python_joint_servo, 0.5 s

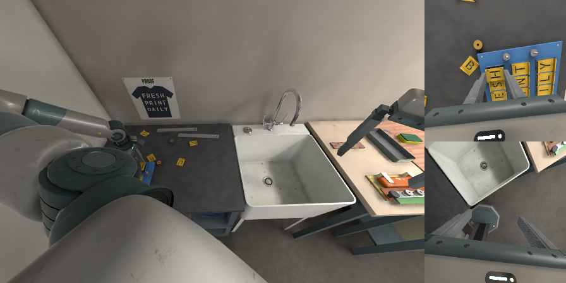R joints 115 36 -93 114 -67 92 -102, 504 -138 416, 0 0 -100, 0 -100 0, 128. L joints 58 111 -107 121 -108 43 -33, 190 619 45, 0 0 -100, -76 -65 0, 48. Torso joints 862. Base. Head 39 48. Camera 115 52 705, 52 42 -75, 63 -78 0
right.servo_j([2.006, 0.623, -1.628, 1.992, -1.168, 1.606, -1.774])
right.gripper.move(0.128)
left.servo_j([1.006, 1.933, -1.872, 2.113, -1.887, 0.757, -0.575])
left.gripper.move(0.048)
torso.move(0.862)
base.move(0.000, 0.000, 0.000)
head.move(0.680, 0.840)

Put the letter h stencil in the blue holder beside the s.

left.servo_j([1.000, 1.905, -1.904, 2.096, -1.916, 0.726, -0.546])
left.gripper.move(0.063)
